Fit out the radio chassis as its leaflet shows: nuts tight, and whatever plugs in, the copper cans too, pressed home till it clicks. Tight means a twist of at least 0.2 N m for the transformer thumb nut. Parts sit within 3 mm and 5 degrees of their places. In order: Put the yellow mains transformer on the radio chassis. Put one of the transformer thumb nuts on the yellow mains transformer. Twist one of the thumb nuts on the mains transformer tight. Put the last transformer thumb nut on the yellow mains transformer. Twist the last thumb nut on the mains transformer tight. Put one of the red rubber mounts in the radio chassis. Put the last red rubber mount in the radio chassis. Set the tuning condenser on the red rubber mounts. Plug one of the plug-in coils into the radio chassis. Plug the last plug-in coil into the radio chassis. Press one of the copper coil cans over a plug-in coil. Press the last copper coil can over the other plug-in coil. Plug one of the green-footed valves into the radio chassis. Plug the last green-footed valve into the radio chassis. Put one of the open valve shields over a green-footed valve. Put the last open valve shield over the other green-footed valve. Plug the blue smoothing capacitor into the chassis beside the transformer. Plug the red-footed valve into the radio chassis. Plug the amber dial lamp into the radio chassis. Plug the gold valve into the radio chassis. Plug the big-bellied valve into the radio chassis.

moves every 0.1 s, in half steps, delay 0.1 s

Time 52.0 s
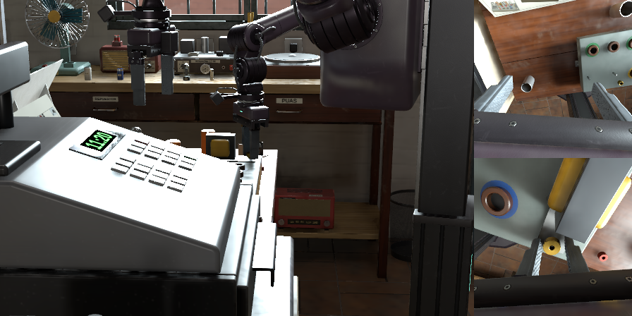C515 R505620717500600500450500586031e559527761 L460563601500600500532500595110e504473542

R502498499501392502500
R502500499498392501500e492488498
R502500499498392501500
R500498500500390500500
R502498499500390500500
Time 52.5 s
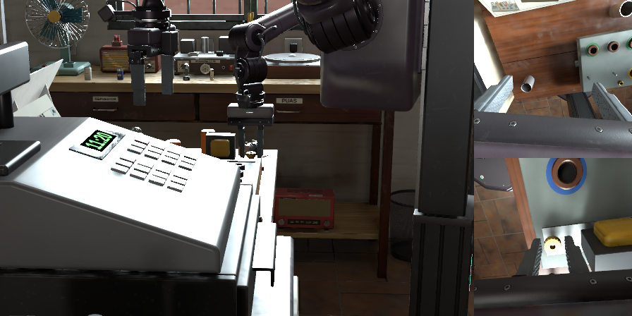C515 R506620717500600500400500500031e558524761 L460563601500600500532500595110e504473542

R502498499499392503500
R502498499499392503500e497490499
R502498499500392500500
R502498499500392500500
R502500499498392501500e495490498
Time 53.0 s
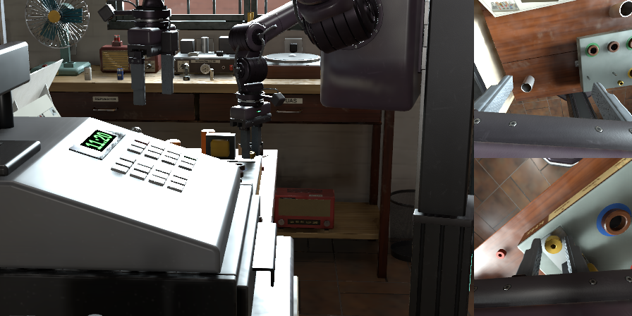C515 R505620717500600500450500413031e558523761 L460562601500600500532500595110e504473542

R502500499498392501500
R502498499501390502500
R504498498500390500500
R502498499498392501500e494490497
R502500499498400501500
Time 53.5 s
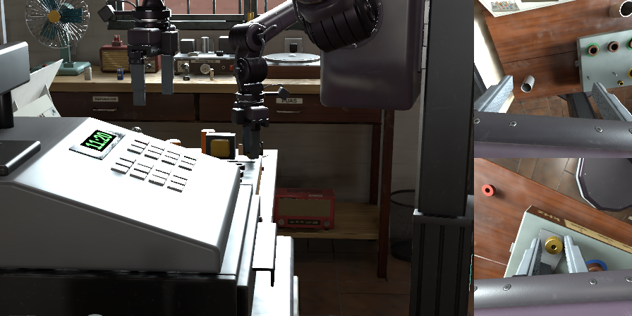C515 R506620717500600500551500414031e557521760 L460563601500600500532500595110e504472542

R502498499500438500500
R502498499500480500500
hold
R502498499500500500478
R502498499
